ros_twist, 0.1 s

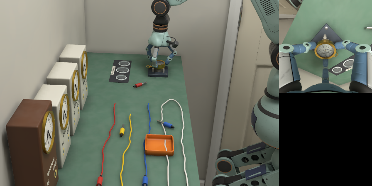R 458 27 39, 0 0 -100, 89 45 0, 53, tips 0 -35 137, 30 18 136, -30 17 136. Base. Camera 138 1488 678, 23 -86 -46, -96 -28 3

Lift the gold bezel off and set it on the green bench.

twist: {linear: {x: 0.007, y: -0.002, z: 0.005}, angular: {x: 0.00, y: 0.02, z: 1.80}}
gripper: {position: 0.037}
thumb: {thumb_x: 0.000, thumb_y: 0.031, thumb_z: -0.013}
index: {index_x: -0.057, index_y: -0.035, index_z: -0.026}
middle: {middle_x: 0.066, middle_y: -0.038, middle_z: -0.025}
cmd_vel: {linear: {x: 0.000, y: 0.000}, angular: {z: 0.00}}
